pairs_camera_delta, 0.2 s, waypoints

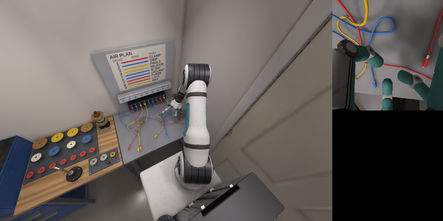R 57 22 1020, -29 69 66, 68 64 -37, 33, tips 0 -24 132, 113 -37 129, 15 20 133, -15 20 132, -112 -37 129. Base. Camera 880, 0 -64 -77

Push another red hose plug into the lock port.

position x=+19 y=-8 z=-5 rotation rx=+5.9 ry=-24.1 rz=-26.1 grip=+1 thumb thumb_x=+0 thumb_y=+0 thumb_z=+0 index index_x=+0 index_y=+0 index_z=+1 middle middle_x=+0 middle_y=+0 middle_z=+0 ring ring_x=+0 ring_y=+1 ring_z=+0 little little_x=+0 little_y=+0 little_z=+0 | base forward=+0 left=+0 turn_left=+0.0
